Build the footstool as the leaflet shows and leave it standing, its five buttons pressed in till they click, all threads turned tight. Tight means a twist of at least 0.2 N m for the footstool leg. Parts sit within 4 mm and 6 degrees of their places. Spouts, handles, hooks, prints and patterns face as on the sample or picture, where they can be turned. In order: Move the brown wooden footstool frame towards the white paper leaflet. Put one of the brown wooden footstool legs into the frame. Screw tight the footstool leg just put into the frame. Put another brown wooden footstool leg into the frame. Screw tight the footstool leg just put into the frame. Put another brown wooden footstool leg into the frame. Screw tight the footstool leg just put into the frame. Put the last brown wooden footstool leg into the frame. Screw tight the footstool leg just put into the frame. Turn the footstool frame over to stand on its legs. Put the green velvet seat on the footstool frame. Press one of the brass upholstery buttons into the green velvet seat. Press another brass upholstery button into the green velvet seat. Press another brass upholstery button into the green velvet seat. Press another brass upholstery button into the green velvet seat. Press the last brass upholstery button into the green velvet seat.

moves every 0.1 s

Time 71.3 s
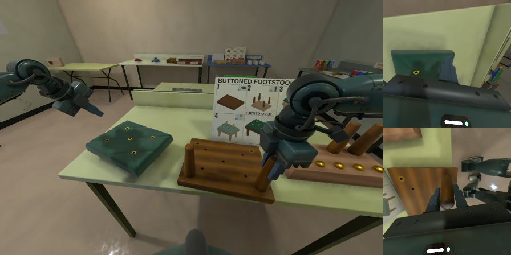C535 R551580307500600500502500400030e616514271 L404569369525584548538446575000e373543272

hold
hold
R500500501500500500500
hold
hold
hold
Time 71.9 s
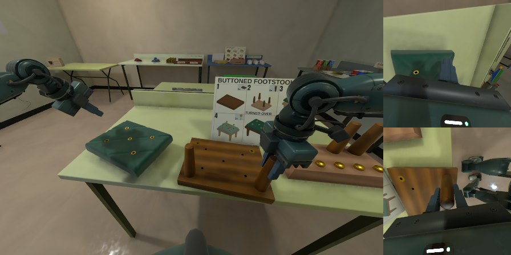C535 R551579307500600500501500400030e616514271 L404569369525584548538446575000e373543272

R500501500500500500514
hold
hold
R500500500
R500500500500500500506
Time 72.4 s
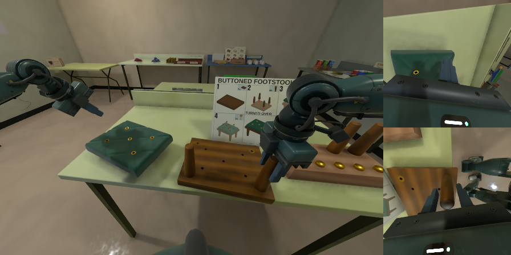C535 R551580307500600500501500400044e616514271 L404569369525584548538446575000e373543272

R500497500499487500500
R501494499499465500500
R501481500500449500500
R501463500500443500500e501496495
R507455503500441500500e502495493
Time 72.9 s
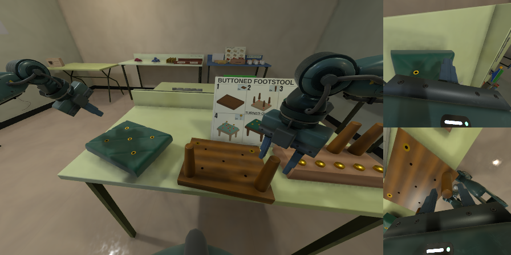C535 R551568307500600500569500427050e616515270 L404569369525584548538446575000e373543272

R518460508499441501500e506502491
R532474513499443501500e512516492
R542488517499446500500e515522491
R548496519500449500500e515521488
R550499520500450500500
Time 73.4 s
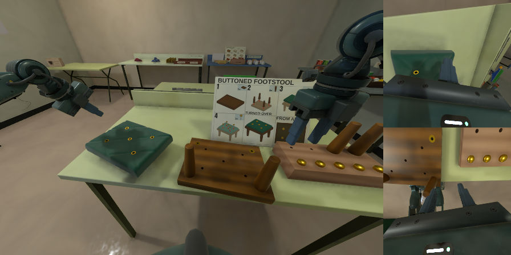C535 R568559314499600500600501508050e622522265 L404569369525584548538446575000e373543272

R551499520500449500500
R550499520500449500500
R550498521500448500500
R549498520500449500500e503505496
R549499520500450500500
